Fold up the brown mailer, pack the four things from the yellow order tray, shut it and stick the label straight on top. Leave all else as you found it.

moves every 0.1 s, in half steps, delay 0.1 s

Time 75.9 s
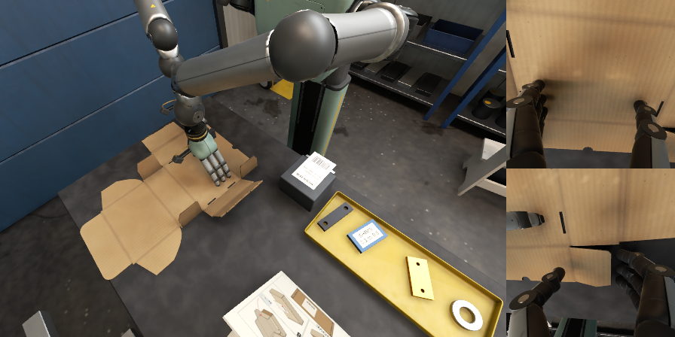C555 R442650403510599490431514571078t500451645i523547646m500547646r477547647e409549472 L456654362500600500430500572126t500577644i523425646m500425646r477424646e519547339

Lt500497502i500503502
Li500504502m500505502
Lm500505502r500506502
R506500495 Lt500496501
R514504488
R521502483 Lm500505502
R521498479 Lt500496502r500506503
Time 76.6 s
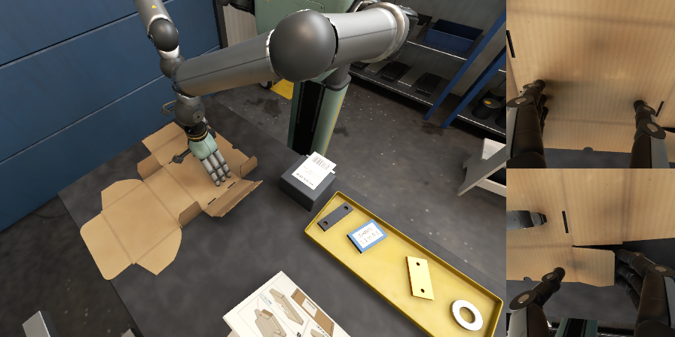C555 R444650402510599490431514571078t500451645i523547646m500547646r477547647e409550470 L456654362500600499430500572126t500577644i523425646m500425646r477425646e519547339

R519488482 Lt500495503
R515476486 Lm500506503r500507503
R511466488 Li500505502
R512460487 Lt500495502i500505501
R519458482497500498500e510474493
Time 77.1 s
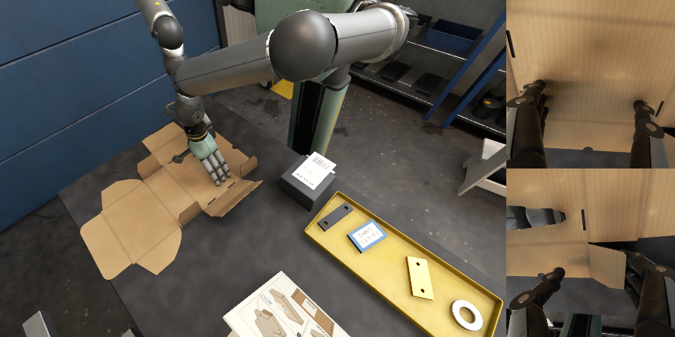C555 R448646397510599490431514571078t500451645i523547646m500547646r477547647e410547466 L456654362500600500430500572126t500577645i523425647m500425647r477425646e519547339

R526460472493500492500 Lt500494502
R533464467488500489500 Lm500506502r500507503
R535470464484500485500 Li500504502
R538484463482500481500 Lr500508503
R539498462480500480500 Lm500507502
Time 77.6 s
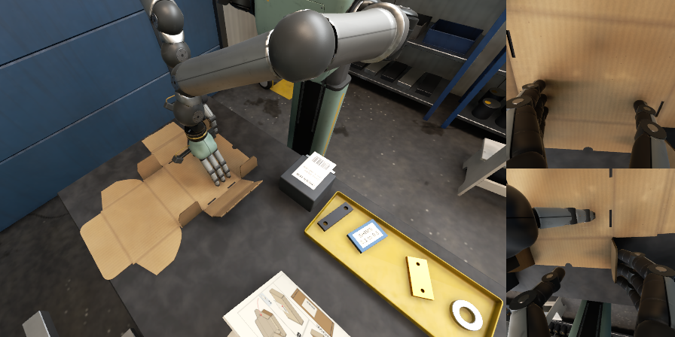C555 R455636390517597481433525569079t500451645i523548646m500548646r477548647e411544466 L456654362500600500430500572126t500577644i523426646m500425647r477425647e518547339

R533514467479500479500
R527528475479500479500 Lt500493503
R516538485485500484500
R511542488492500491500 Li500504502r500508502
R509536492
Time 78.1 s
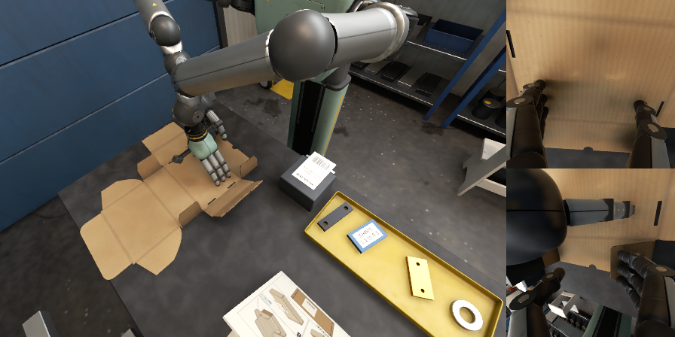C555 R463640382534588465439548563079t500451645i523547646m500548646r477548647e408556471 L456654362500600499430500572126t500577644i523426646m500426646r477425647e518547339

R505524496e501508488 Lr500509503
R501510498 Lt500492504m500507503
hold
R499486502502500501500
R494458505505500504500
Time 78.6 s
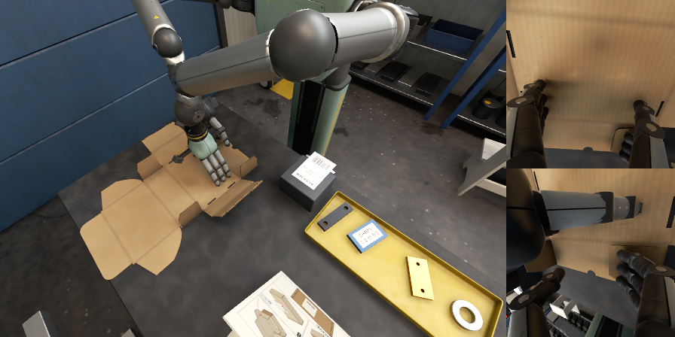C555 R464646381535587464440550562078t500451645i523547646m500547646r477547646e407558469 L456654362500600499430500572126t500577645i523426647m500426646r477426646e518547339

R484444515512500511500 Lt500492503
R474452528518500519500
R465468536521500521500 Lt500492503
R453484545520500520500 Lr500509504
R446480547515500514500 Lt500491503
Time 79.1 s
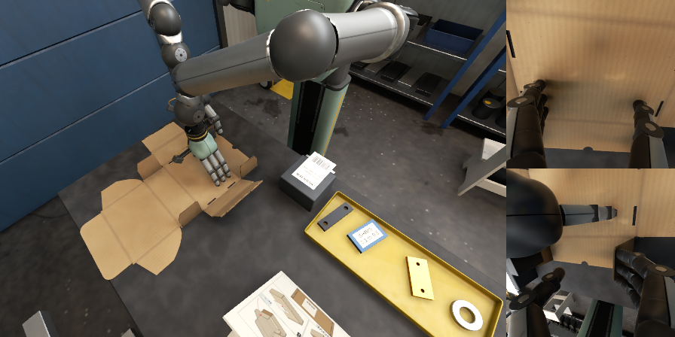C555 R460635386526593473435537566078t500451645i523547646m500547646r477547646e410547469 L456654362500600500430500572126t500576645i523426647m500426646r477425646e519547339

R445456543e507474550 Lr500510504
R436446534503500502500e507474560
R428452526 Lm500508503r500510503
R415462519 Li500505501
R411472515
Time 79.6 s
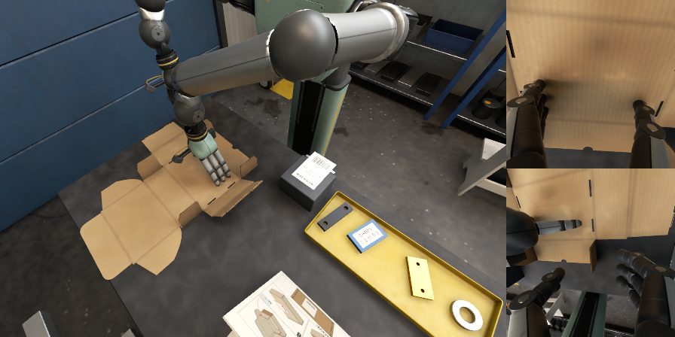C555 R441624398518596481433526569078t500451645i523547646m500547646r477547646e411541483 L456654362500600499430500572126t500576645i523426647m500425646r477425647e518547339

R427478510 Lt500491503
R468490503
R496498499 Lr500511503
Lr500511504
Li500505502
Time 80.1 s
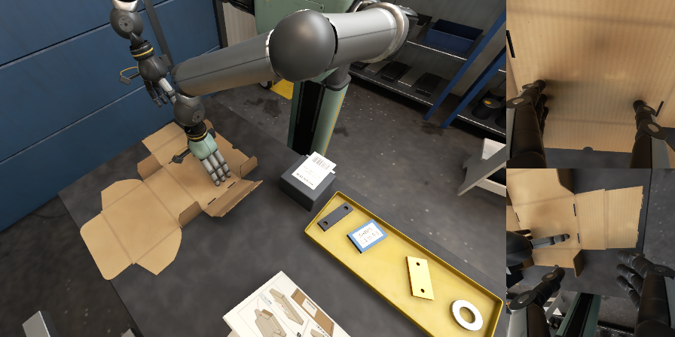C555 R427620401518597481433526569078t500451645i523547646m500547646r477547646e412541488 L456654362500600500430500572126t500576644i523426646m500425646r477425646e519547339

Rt500497500i500503500m500503500r500503500 Lt500490504
Rt500483499i500517499m500517499r500517499 Lm500509503
Rt500463493i500532495m500532495r500532495
Rt500454483i500545486m500545486r500545486
Rt500461481i500538483m500538483r500538483
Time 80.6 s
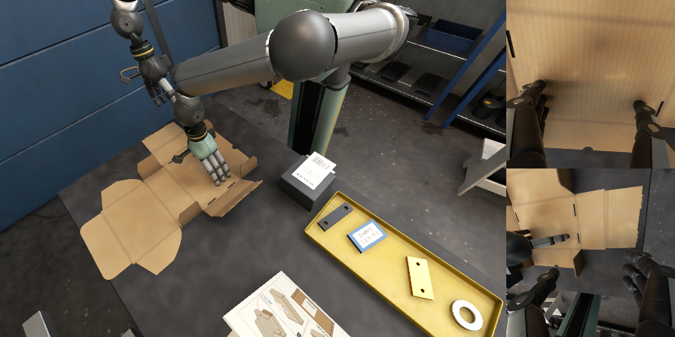C555 R427620401518597481433526569110t500436644i523564646m500564646r477564646e412541488 L456654362500600500430500572126t500576644i523426646m500426647r477426646e518547339

Rt500477485i500523486r500523486 Li500504503r500511504
Rt500489491i500510493m500510493
Rt500494494i500504497r500504497 Lt500489505
Rt500497497
R500498503502520491500t500503503i500495503m500495503r500495503
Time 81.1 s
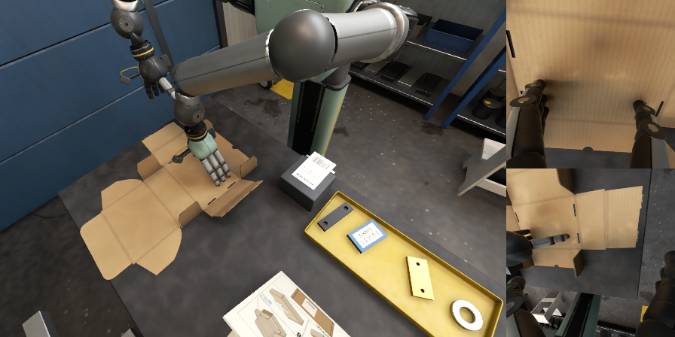C555 R427620401518597481433526569126t500400627i523602629m500602629r477600630e412541488 L456654362500600499430500572126t500576644i523426647m500426647r477426647e518547339

R500496507504560478500t500507507i500491506m500491506r500490506 Li500505501
R500496513507586468500t500511509i500488507m500488507r500488508e496530548
R502496514509592462500t500512510i500488508m500488508r500489508e500530553
R503496512511592458500t500512509i500489507m500489507r500489507
R503498510513592457500t500512509i500489507m500490507r500490506 Lt500489503
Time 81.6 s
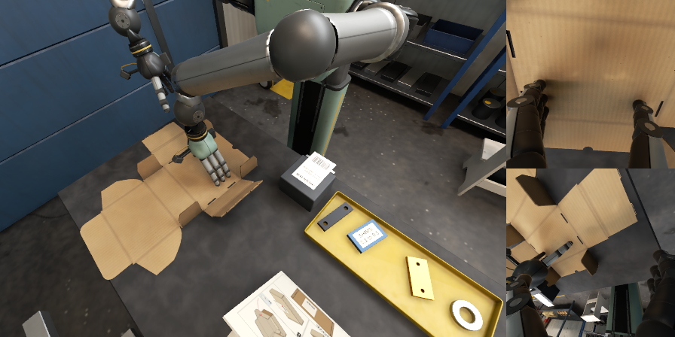C555 R427619403525593474477531592126t500405632i523592635m500592635r477592636e411547497 L456654362500600500430500572126t500576645i523426647m500426647r477426647e519547339

R505500506515588454500t500513508i500489507m500489507r500490506
R508504506518586451500t500513507i500489506m500489506r500490506
R509506504522584449500t500513504i500489504m500488504r500489504 Li500505501r500512503
R510506503523582447500t500510502i500489502m500488502r500488502e509526534 Lm500508503
R512508501525580444500i500493501m500494501r500493501
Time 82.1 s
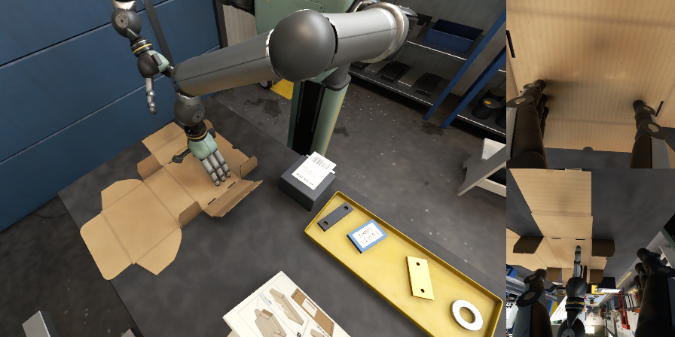C555 R429619405538583459571503571126t500425644i523574646m500574646r477575646e412558509 L456654362500600500430500572126t500576645i523426646m500426647r477426647e519547339

R513512500526578442500t500501500i500495500m500495500r500495500
R514514498529576439500t500501500i500497500r500497500 Lt500489504i500504502r500511504
R515514496528570436500t500502500r500497500
R518518496531570433500t500504500
R519520495535568431500t500501500 Li500504502
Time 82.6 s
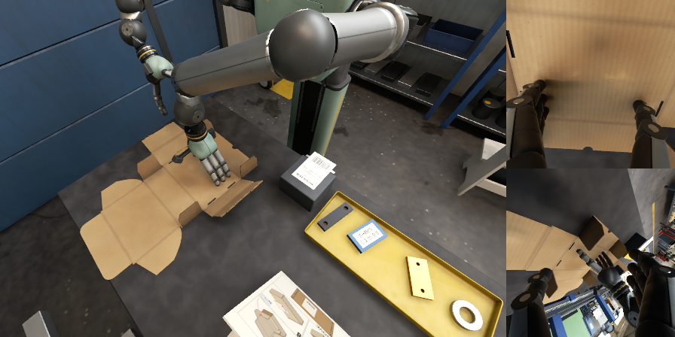C555 R432623405547570447584445502116t500431645i523564647m500564647r477564647e415565518 L456654362500600500430500572126t500576645i523426646m500426647r477426646e519547339

R520520493536564429500t500504501i500497500m500497500r500497500
R522522491536560429500t500501500i500499500m500499500r500500499 Lt500489505
R524526488538558426500t500502500r500499500
R525528487540554425500t500501499i500501500m500501500r500502500
R524530485541550423500m500501500e498510496 Lr500511504
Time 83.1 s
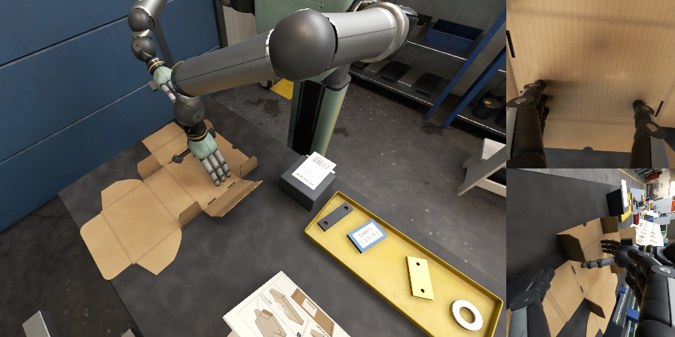C555 R438629403555555437516419444111t500434646i523563647m500563647r477563646e417571522 L456654362500600500430500572126t500576645i523426647m500426647r477426646e519547339

R526532485543548420500
R529532482543546420500
R532536481545544418500 Li500503501
R524526485533532437500 Lt500490503r500511504
R512514494517514468500
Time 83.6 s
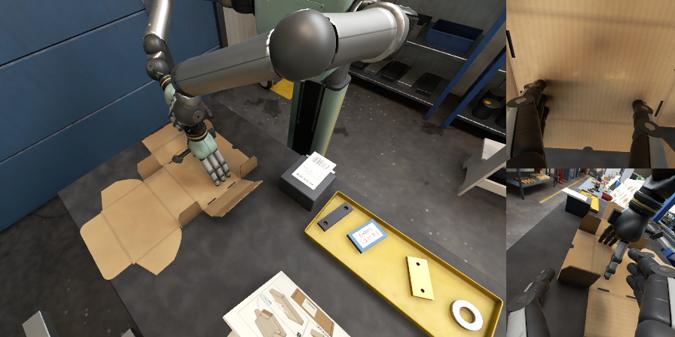C555 R445637398560537429439465429111t500435645i523563647m500564647r477564647e416576519 L456654362500600500430500572126t500575645i523426647m500426647r477426647e519547339

R503502500503504492500
hold
R501500498
R506516492
R516544482 L504522501
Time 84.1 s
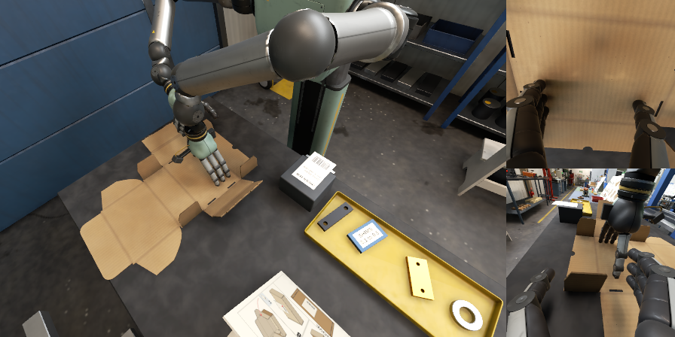C555 R447639397560533428430479432111t500435645i523563647m500564647r477564647e416578519 L456654362500600500430500572126t500575645i523426647m500426647r477426647e518547339

R514548475
R495528474e485508464
R483500477498500499500 L506522502
R482474481496500499500
R481460478494500498500
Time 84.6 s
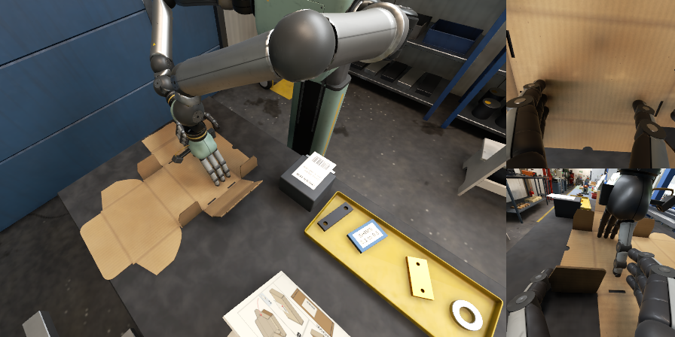C555 R447647392561533428430479432111t500435645i523563647m500564647r477564647e412580511 L456654362500600500430500572126t500575645i523426647m500426647r477426647e518547339

R473454472492498497500
R465456463491498498500
R459464459491498498500t500504502
R454474452490498497500t500506502 Lt500491503
R450486450490498497500t500507503 Lt500491503
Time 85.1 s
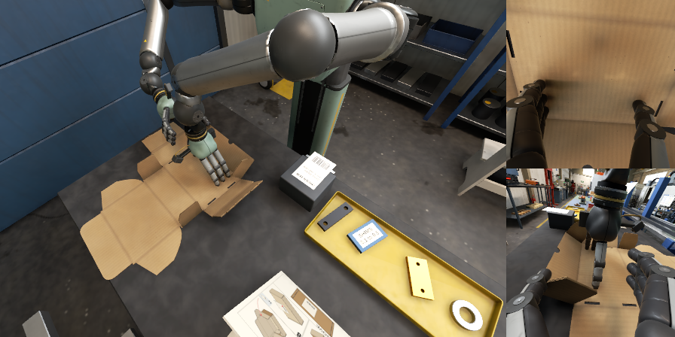C555 R439635384563526427431476432116t500429643i523563647m500564647r477564647e411580507 L456654362500600500430500572126t500575645i523426647m500426647r477426647e518547339

R451498452491500498500t500509503e487510448 Lt500491504i500503501
R457510457491500498500t500509503
R467514465490500500500
R480514477t500505501
R484500478505500496500 Lm500509502
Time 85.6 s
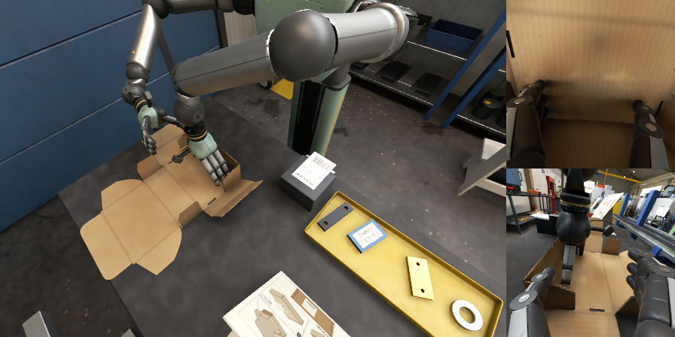C555 R428634373565518426431474433109t500437646i523563647m500564647r477564647e408583495 L456654362500600500430500572126t500575645i523426647m500426647r477426647e519548339

R481476463522502487500t500501500
R472466448531502483500t500499500
R461480443527500488500t500498499 Lm500508503r500512504
R457506447519500495500t500496499 Lm500507503
R463530457517502498500
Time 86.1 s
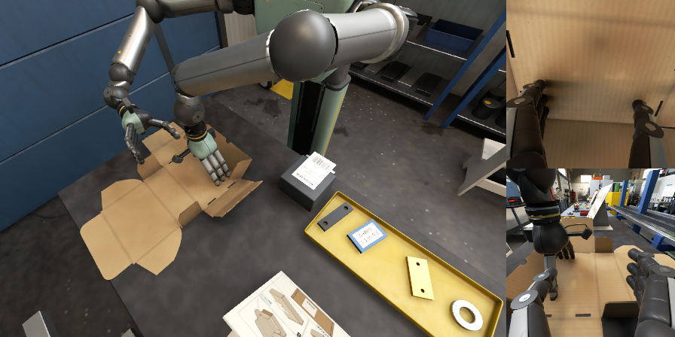C555 R420630363567524430429494430108t500438646i523563647m500564647r477564647e406581483 L456654362500600500430500572126t500575645i523426646m500427646r477426647e519547339

R479554474516502502500t500497499 Lt500492503
R494576488515500504500
R502566497509500504500
R503532500 Li500502502m500506503
hold
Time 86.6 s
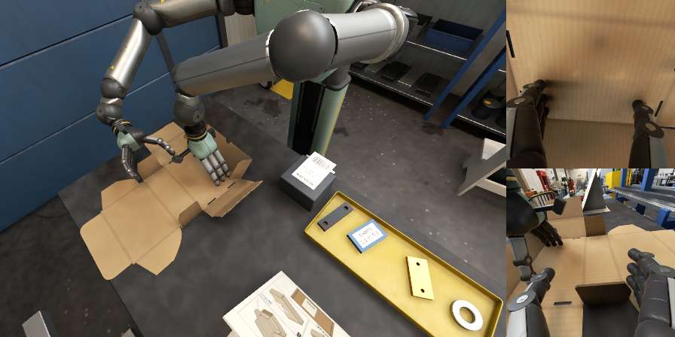C555 R415644356567533434429503430111t500434645i523563647m500564647r477564647e407585470 L456654362500600500430500572126t500575645i523426646m500427647r477426647e519547339

hold
Lt500493502i500503501
R506498505501500498500t500497500i500504500m500504500r500503500 Lm500506502
R516498515501500496500t500493500i500507500m500507500r500507500e498496513
R520488523500498493500t500490500i500510500m500509500r500509500
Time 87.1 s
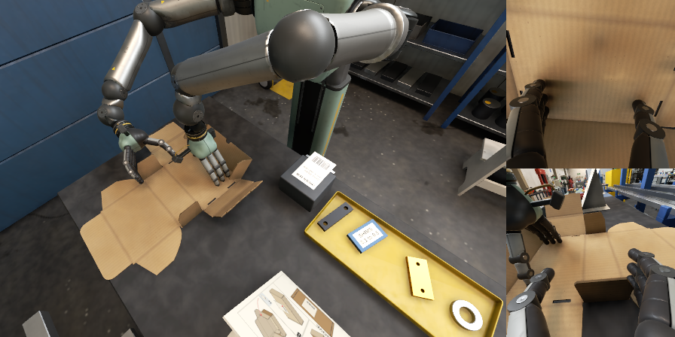C555 R415645357567534434429504430113t500434645i523565647m500565647r477565647e407585470 L456654362500600499430500572126t500575645i523426647m500427647r477426647e518547339

R519470525503494490500t500493499i500510497m500510497r500509498
R522460527506490485500t500489496i500510496m500511495r500508497 Lm500505502
R527456531506488482500t500488494i500511494m500512493r500508495 Lt500493503i500503501
R533458535505488484500t500486492i500511493m500511493r500508494 Li500503500r500511503
R538460539504488485500t500487491i500512492m500511493r500506494
